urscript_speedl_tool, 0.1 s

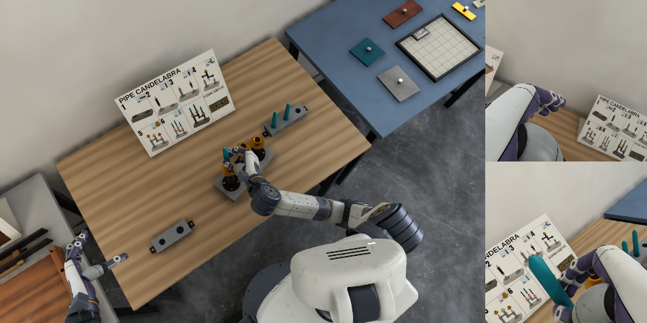R -66 1116 434, -77 55 34, 41 0 91, 14, tips 15 33 124, 23 62 125, 6 62 125, -10 43 55, -22 42 51. L -356 904 124, 38 52 76, 90 0 -44, 96, tips 15 12 123, 21 -106 124, 4 -106 125, -13 -107 122, -28 -104 102. Base. Camera 1435, -2 93 35, 100 2 0

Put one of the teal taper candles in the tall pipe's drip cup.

speedl(in_tool([-0.022, -0.004, 0.004, 0.02, 0.08, 0.03]), a=5) # right
rq_move(254) # right
set_thumb([0.000, 0.000, 0.000]) # right
set_index([0.000, 0.000, 0.000]) # right
set_middle([0.000, 0.000, 0.000]) # right
set_ring([0.000, 0.000, 0.000]) # right
set_little([0.000, 0.000, 0.000]) # right
speedl(in_tool([0.000, 0.000, 0.000, 0.00, 0.00, 0.00]), a=5) # left
rq_move(0) # left
set_thumb([0.000, 0.000, 0.000]) # left
set_index([0.000, 0.000, 0.000]) # left
set_middle([0.000, 0.000, 0.000]) # left
set_ring([0.000, 0.000, 0.000]) # left
set_little([0.000, 0.000, 0.000]) # left
set_base([0.000, 0.000, 0.00])
